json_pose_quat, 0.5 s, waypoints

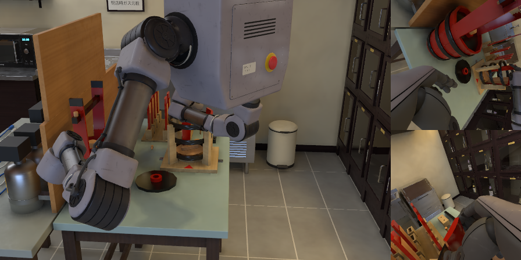R 568 -417 231, 77 -21 -60, -27 -96 -1, 32, tips 14 23 124, 22 67 125, 5 74 126, -12 43 56, -28 40 51. L 278 163 252, -30 -95 -8, -72 17 67, 96, tips 15 12 123, 26 -105 124, 5 -106 125, -16 -106 122, -40 -102 103. Base. Camera -648 813 795, 64 -68 -37, -73 -69 0
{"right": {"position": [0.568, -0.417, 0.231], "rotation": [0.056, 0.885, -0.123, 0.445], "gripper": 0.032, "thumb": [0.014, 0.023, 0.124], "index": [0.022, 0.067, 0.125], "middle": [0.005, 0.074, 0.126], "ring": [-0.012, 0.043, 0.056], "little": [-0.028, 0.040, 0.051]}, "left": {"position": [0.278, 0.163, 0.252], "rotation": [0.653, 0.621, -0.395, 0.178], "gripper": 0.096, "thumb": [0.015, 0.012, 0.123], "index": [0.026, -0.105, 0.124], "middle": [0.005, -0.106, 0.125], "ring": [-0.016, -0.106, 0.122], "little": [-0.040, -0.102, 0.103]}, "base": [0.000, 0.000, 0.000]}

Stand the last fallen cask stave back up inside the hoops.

{"right": {"position": [0.578, -0.420, 0.223], "rotation": [0.068, 0.899, -0.122, 0.415], "gripper": 0.017, "thumb": [0.015, 0.042, 0.119], "index": [0.022, 0.064, 0.124], "middle": [0.005, 0.059, 0.121]}}
